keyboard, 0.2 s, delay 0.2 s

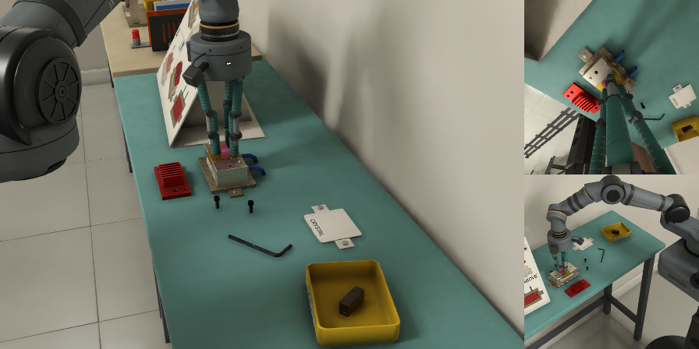R -76 493 992, 0 100 -1, 96 0 28, 22. Base. Camera 550, -1 49 87, 100 2 0

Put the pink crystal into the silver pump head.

> z13
